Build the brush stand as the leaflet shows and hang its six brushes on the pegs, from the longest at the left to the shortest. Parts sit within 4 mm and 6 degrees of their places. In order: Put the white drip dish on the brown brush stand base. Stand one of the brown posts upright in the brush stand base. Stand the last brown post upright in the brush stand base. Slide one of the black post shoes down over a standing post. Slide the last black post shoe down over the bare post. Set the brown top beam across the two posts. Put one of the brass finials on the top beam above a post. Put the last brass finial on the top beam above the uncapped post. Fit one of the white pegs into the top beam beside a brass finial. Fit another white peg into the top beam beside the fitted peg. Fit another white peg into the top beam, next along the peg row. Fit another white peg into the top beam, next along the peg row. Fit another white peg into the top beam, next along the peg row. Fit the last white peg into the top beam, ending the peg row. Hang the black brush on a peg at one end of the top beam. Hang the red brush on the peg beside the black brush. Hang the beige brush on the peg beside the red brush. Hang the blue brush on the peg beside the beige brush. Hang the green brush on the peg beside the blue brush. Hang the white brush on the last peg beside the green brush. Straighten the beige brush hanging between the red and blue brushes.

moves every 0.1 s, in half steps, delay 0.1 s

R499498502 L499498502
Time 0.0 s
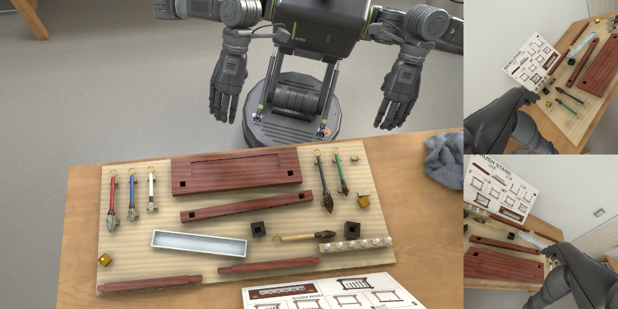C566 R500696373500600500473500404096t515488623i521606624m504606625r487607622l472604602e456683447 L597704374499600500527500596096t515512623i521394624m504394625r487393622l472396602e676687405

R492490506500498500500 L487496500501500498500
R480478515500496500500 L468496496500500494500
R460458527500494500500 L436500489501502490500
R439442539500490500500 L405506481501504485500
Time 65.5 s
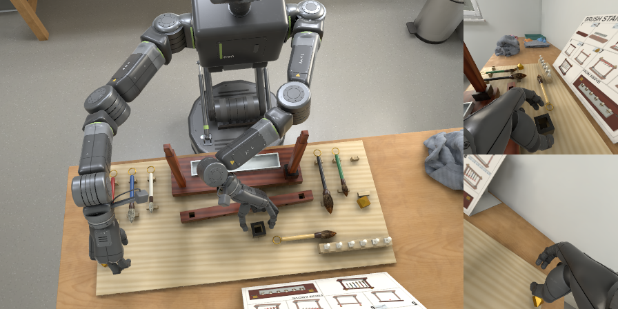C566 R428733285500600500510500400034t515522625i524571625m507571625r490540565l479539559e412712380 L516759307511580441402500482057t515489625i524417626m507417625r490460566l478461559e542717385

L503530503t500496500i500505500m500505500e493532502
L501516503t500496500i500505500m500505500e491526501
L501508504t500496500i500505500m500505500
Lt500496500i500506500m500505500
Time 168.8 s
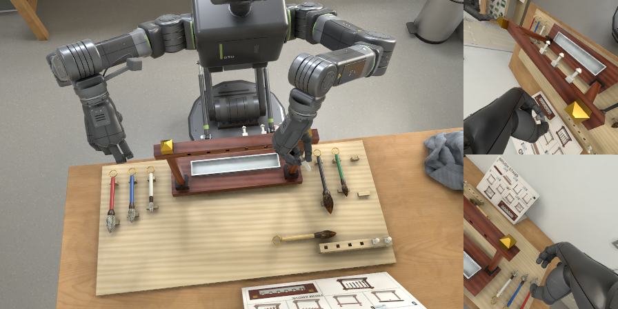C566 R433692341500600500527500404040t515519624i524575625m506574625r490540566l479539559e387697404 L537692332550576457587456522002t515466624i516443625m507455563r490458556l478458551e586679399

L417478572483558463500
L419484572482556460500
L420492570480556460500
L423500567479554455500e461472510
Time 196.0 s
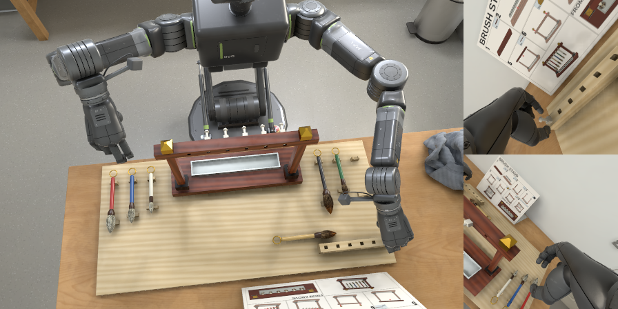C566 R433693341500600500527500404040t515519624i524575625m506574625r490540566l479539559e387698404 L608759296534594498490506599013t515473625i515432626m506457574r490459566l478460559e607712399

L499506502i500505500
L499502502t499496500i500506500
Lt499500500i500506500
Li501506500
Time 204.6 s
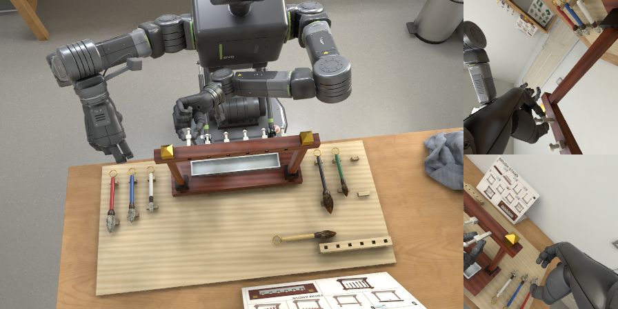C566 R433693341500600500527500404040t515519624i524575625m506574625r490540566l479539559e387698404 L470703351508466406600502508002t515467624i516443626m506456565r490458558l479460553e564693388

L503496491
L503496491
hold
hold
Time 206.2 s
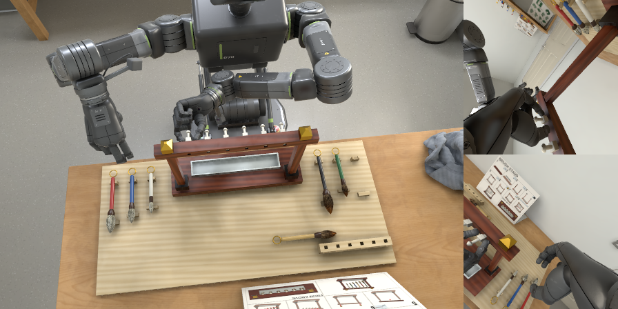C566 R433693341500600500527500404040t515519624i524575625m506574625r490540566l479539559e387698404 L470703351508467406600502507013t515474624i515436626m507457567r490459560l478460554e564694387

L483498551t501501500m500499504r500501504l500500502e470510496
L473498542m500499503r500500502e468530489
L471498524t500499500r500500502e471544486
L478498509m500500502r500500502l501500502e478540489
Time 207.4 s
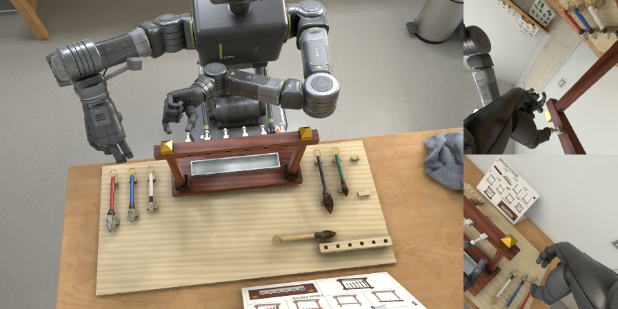C566 R433692341500600500527500404040t515519624i524575625m506574625r490540566l479539559e387697404 L464703356508466406600502508019t515477624i515429626m507456574r490460566l478461559e558706384

L501498523e492522497
L500498525
L501498523
hold
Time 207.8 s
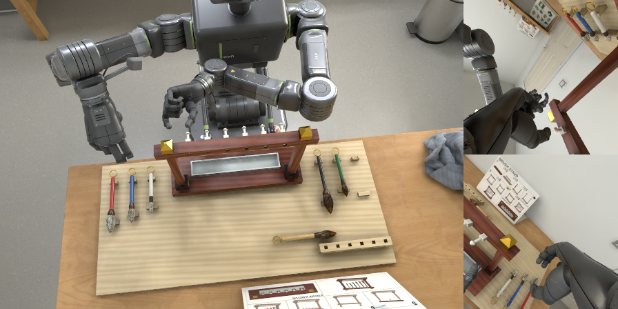C566 R433692341500600500527500404040t515519624i524575625m506574625r490540566l479539559e387697404 L463703360508466406600502507019t515477624i515429626m507456574r490460566l478461560e557710384

L502496507
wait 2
L501498503
hold
Lt500504501i501495501m499500504
Lt500514502i502485502m499498520
Lt500526501i505475501m497478542
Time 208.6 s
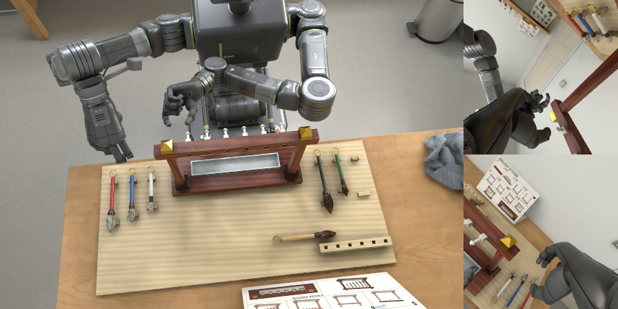C566 R433693341500600500527500404040t515519624i524575625m506574625r490540566l479539559e387697404 L463703361508466406600502508020t515478624i515428626m506456575r490460566l478461560e556710384

Lt500530498i504473498m497446545
Lt501522497i506480497m500446530
Li505490497m503459509
Lt500504499m503481500
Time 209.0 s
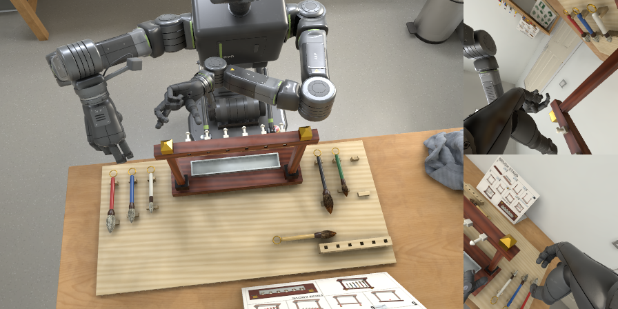C566 R433692341500600500527500404040t515519624i524575625m506574625r490540566l479539559e387697404 L463703361508466406600502508087t515508624i520398626m503413625r490460566l478461560e556710384

hold
B499499500
B492495500
B480487500
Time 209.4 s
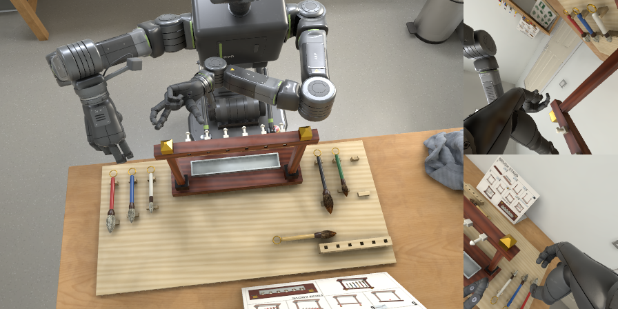C566 R433693341500600500527500404040t515519624i524575625m506574625r490540566l479539559e387697404 L463703361508466406600502507096t515512623i524399626m506394625r490460566l478461560e556710384

B467478499
B459473499
B459473499
B465477500
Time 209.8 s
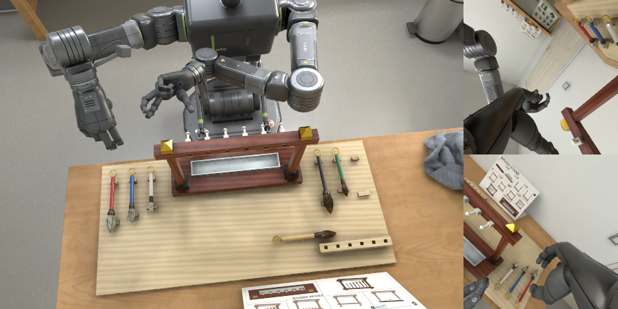C566 R424692352500600500527500404040t515519624i524575625m506574625r490540566l479539559e378697416 L454703373507466406600502507096t515512623i524399626m506394625r490460566l478461560e546710394

B478485500
hold
hold
hold
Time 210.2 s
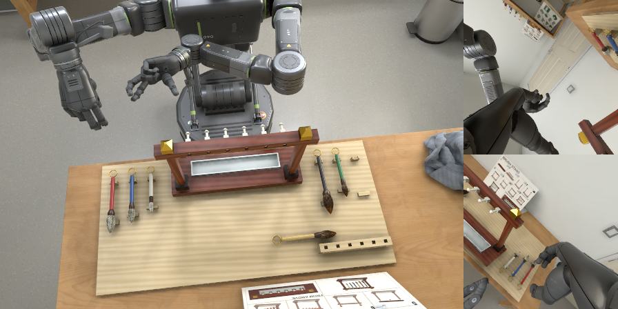C566 R416692362500600500527500404040t515519624i524575625m506574625r490540566l479539559e370697424 L446703383508466406600502507096t515512623i524399626m506394625r490460566l478461560e540710404

hold
hold
hold
hold
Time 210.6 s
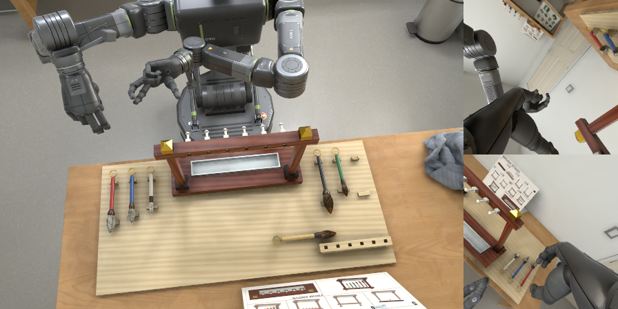C566 R416692361500600500527500404040t515519624i524575625m506574625r490540566l479539559e370697424 L447703381508466406600502507096t515512623i524399626m506394625r490460566l478461560e539710403

hold
hold
hold
hold
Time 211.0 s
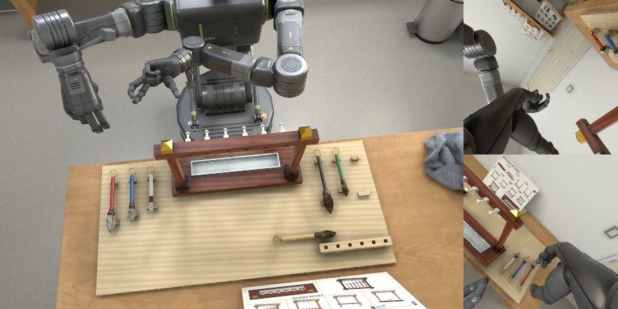C566 R417693361500600500527500404040t515519624i524575625m506574625r490540566l479539559e370697424 L447703381508466406600502507096t515512623i524399626m506394625r490460566l478461560e540710403

L515496501508502503500t500492501i500501499m500505500
L533492496519502506500t500486501i500507499m500510500
L561490489535504509500t500485501i500508499m500512500
L582490487545506511500t500488500m500512500e591502505
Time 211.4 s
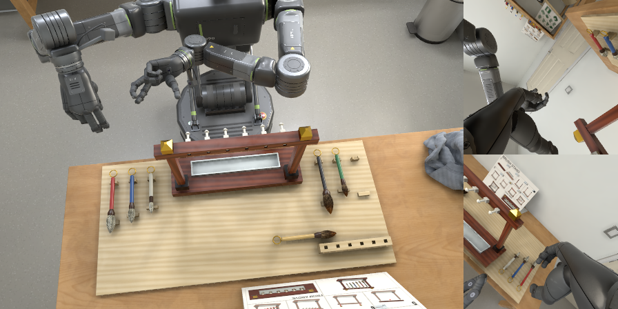C566 R416693361500600500527500404040t515519624i524575625m506574625r490540566l479539559e370697424 L449703381507472404600503507089t515505624i523402627m506398625r490460566l478461560e542711403

L604492486549508512500t500488500i500507499m500512500e620502514
L616496488549508510500t500487500i500511500m500512500e630502526
L621500490547508509500t500487500i500513500m500512500e639506540
L625506491546508507500t500489500i500513500m500512500
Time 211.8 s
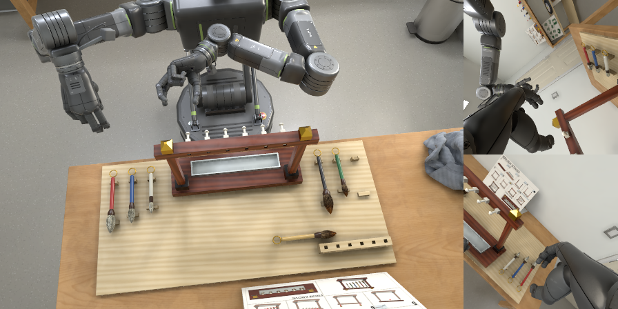C566 R417692361500600500527500404040t515519624i524575625m506574625r490540566l479539559e370697425 L467703378503502400600509504061t515489624i523413625m506414625r490460566l478461560e563711406

L625510491542506506500t500492500i500512500m500512500
L625514493540506505500t500499500i500501500m500501500r500500499
L623516492539504503500t500494499i500503500m500503499r500500498l501499498
L621518492539504503500t500498500i500503500m500503500r500500499l501500500
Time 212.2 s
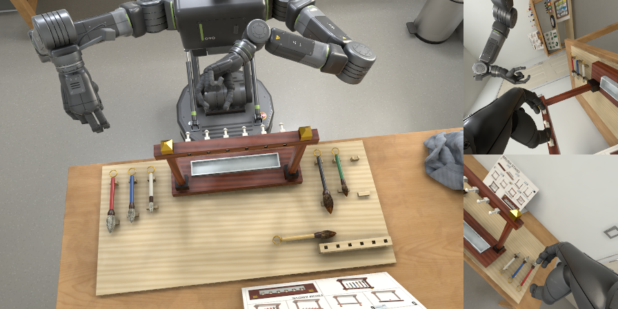C566 R417692361500600500527500404040t515519624i524575625m506574625r490540566l479539559e370697425 L491706376498531405599512502036t515478624i523427625m506427625r490460566l478461560e590713418

L619522491537504502500i500503500m500503500
L618526489537504504500t501495499i500504499m500505499r500500499l500500499
L618528487535504501500t500501500i501500500m501500500r500500501l500500501
L617532484535504501500t500496499i500502500m500502500r500499500l500499500
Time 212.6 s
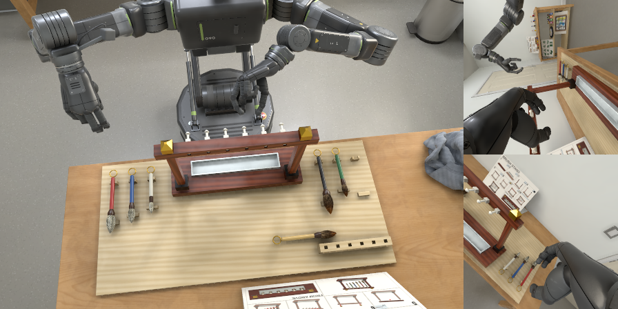C566 R416692361500600500527500404040t515519624i524575625m506574625r490540566l479539559e370697425 L513711374495553415599513502032t515476624i523429625m506429625r490460565l479461559e609715436

L616536482536504499500t500503501i500500501m500500501r500500501l500500501
L614542479539504498500
L616548473541504497500e513508525
L614554468543504497500t500501500
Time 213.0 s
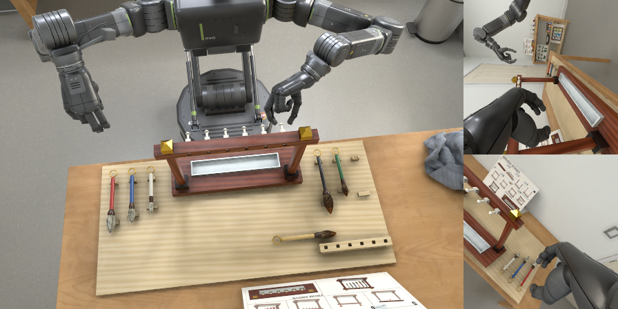C566 R417692361500600500527500404040t515519624i524575625m506574625r490540566l479539559e370697425 L536719371493571430599513503030t515476624i524430626m506430625r490460566l479461559e616719448

L606558461543502497500
L595564456544500496500
L583572447546500494500
L570574441546498494500
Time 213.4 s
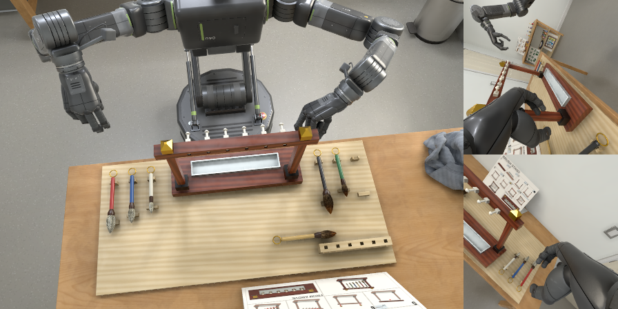C566 R417692361500600500527500404040t515519624i524575625m506574625r490540566l479539559e370697425 L557731364493588453599510504031t515476624i524430626m506430625r490460566l479461559e616721447

L551574435544498494500
L535570434540496492500
L520566435537496491500
L509558442532496492500
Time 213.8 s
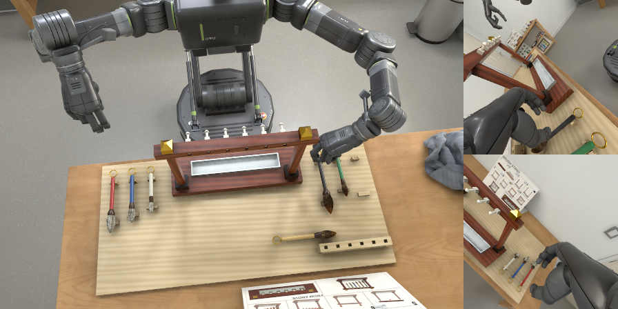C566 R417692361500600500527500404040t515519624i524575625m506574625r490540566l479539559e370697425 L568746353495598482600506507031t515477624i524430626m506430625r490460566l479461559e606722432

L500544456523496493500
L497528472515496494500
L499510485
hold
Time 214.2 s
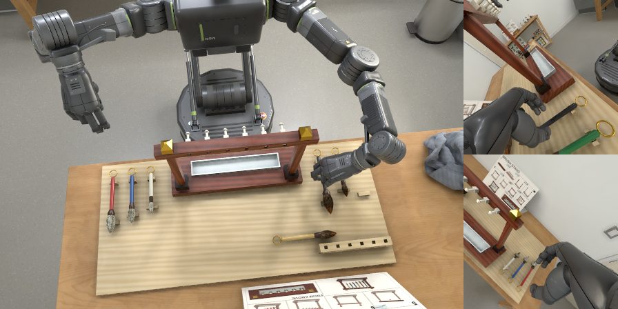C566 R417693361500600500527500404040t515519624i524575625m506574625r490540566l479539559e370697425 L569756344499600499599501510031t515477624i524430626m506430625r490460566l479461559e592721419

hold
hold
L499500502500500500500
hold
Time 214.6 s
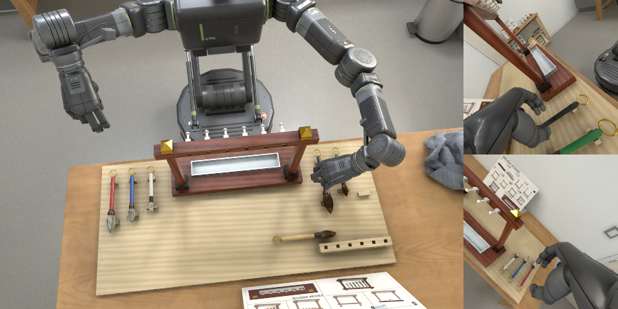C566 R417692361500600500527500404040t515519624i524575625m506574625r490540566l479539559e370697425 L569757344500600500599500510031t515477624i524430626m506430625r490460566l479461559e590720418

hold
L499516504t500499500i500502500m500501500
L499534504t500494499i500504499m500503499r500500499l500500499
L499544502t500498500i500503500m500502500r500500501l501500500e500516500
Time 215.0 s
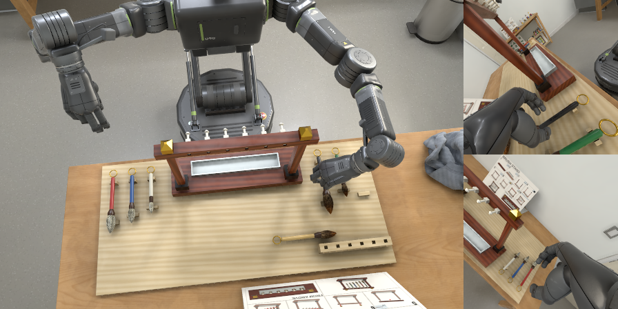C566 R417692361500600500527500404040t515519624i524575625m506574625r490540566l479539559e370697425 L569759344500600500599500510030t515476624i524431626m506431625r490460566l479461559e590721418

L499534502t500498500i500502500m500501500r500500501
L501518503500500500500t500494499i500503499m500503499r500500499l500500499
Lt500499500i500501500m500501500r500500499l500500501
Lt500495499i500503499m500503499l500500499
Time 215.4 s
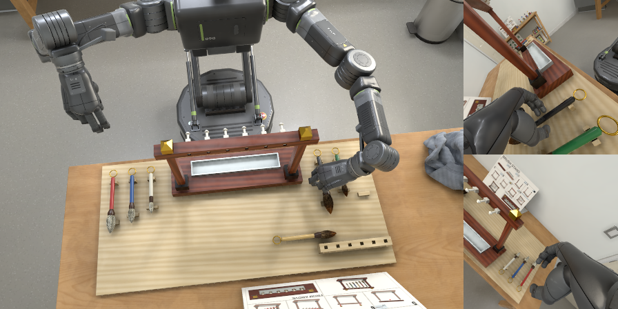C566 R417692361500600500527500404040t515519624i524575625m506574625r490540566l479539559e370697425 L569765344500600500599500510022t515471624i524435625m506434625r490460566l479461559e591724418

Lt500503501i500499501m500500501r500500501l500500501
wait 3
L497498501
hold
hold
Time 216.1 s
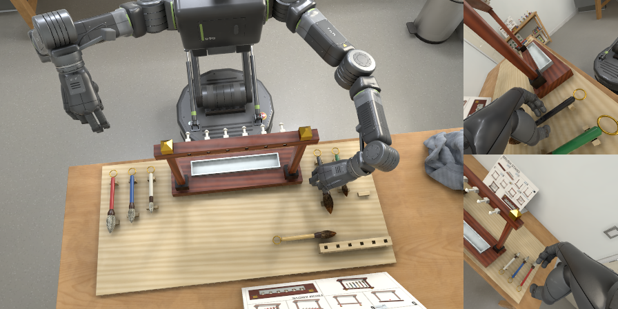C566 R417692361500600500527500404040t515519624i524575625m506574625r490540566l479539559e370697425 L569765343500600500599500510024t515473625i524434626m506434625r490460566l479461560e591724418

hold
Lt500494500i498502500m499503500
Lt501489498i498506499m499506498
Lt501489498m499506498
Lt501488497i500506498m499506497
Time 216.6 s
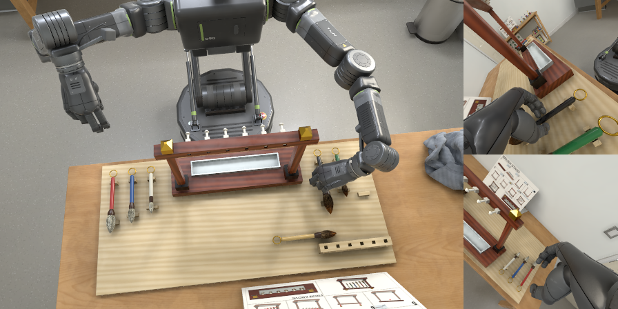C566 R417692361500600500527500404040t515519624i524575625m506574625r490540566l479539559e370697425 L569765343500600500599500510013t516466624i522437625m505438625r490460566l479461560e591724418

Lt501489497i500506498m499506497
Lt501489496i500506498
Lt500488496
hold
